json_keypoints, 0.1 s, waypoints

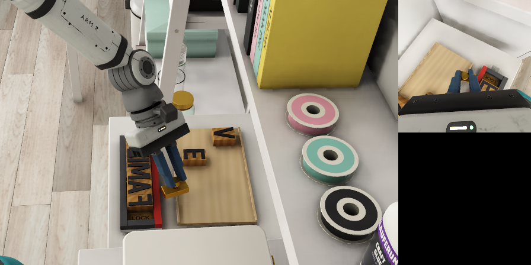R 655 18 84, 39 -43 -82, -75 -66 -1, 17. Camera 654 -685 893, 4 72 -70, 100 0 6
{"arm": {"points": [608.1, 68.8, 182.3, 668.8, 29.8, 84.6, 641.3, 5.6, 84.1]}}

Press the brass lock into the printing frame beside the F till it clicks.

{"arm": {"points": [574.5, 50.3, 181.2, 619.5, -4.2, 83.2, 595.1, -17.1, 83.1]}}
